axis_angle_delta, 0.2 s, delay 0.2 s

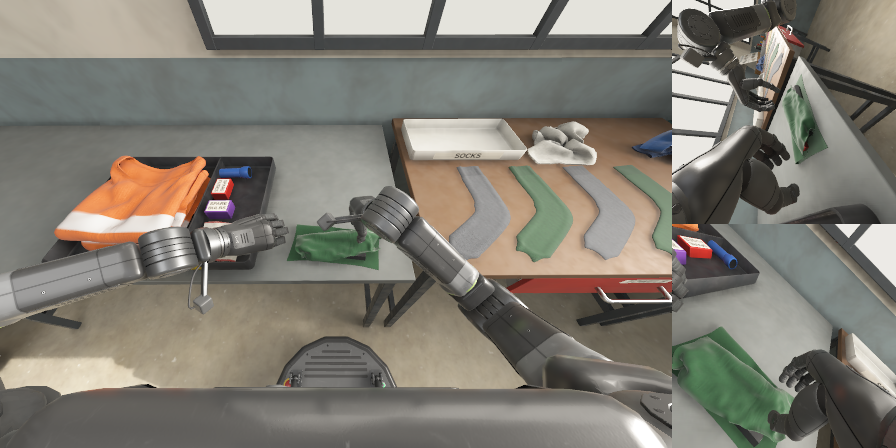R 412 -54 78, 0 0 -100, 99 14 0, 42, tips 15 18 124, 21 75 125, 4 76 125, -13 76 122, -28 78 110. L 382 169 80, 58 0 -81, -17 98 -12, 35, tips 15 -22 124, 21 -72 125, 4 -72 125, -12 -72 122, -28 -74 109. Base. Head 0 52. Camera 90 2 561, 58 0 -82, 0 -100 0

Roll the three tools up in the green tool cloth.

right position: -1.6 -3.7 -1.4; rotation: -0.12 -0.03 -0.99 1.8; thumb: 0.0 0.0 0.0; index: 0.0 0.0 0.0; middle: 0.0 0.0 0.0; ring: 0.0 -0.1 0.0; little: 0.0 -0.1 0.0
left position: 0.0 0.0 0.0; gripper: 3.5; thumb: 0.0 0.0 0.0; index: 0.0 0.0 0.0; ring: 0.0 0.0 0.0; little: 0.0 0.0 0.0
base: 0.0 0.0 0.0
